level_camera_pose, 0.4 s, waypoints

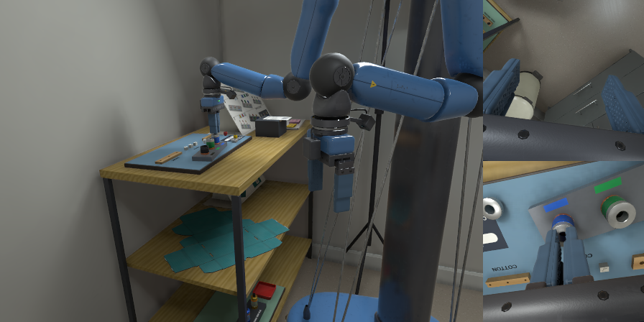R -112 254 1210, 0 100 0, -38 0 -93, 9. L 155 261 588, 0 100 0, 24 0 -97, 94. Base. Camera 1200, -1 30 95, 100 5 0
R472563553500600500462500407009 L539565397500600500524500403094 B500500500

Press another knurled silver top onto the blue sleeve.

R472566553500600500462500408009
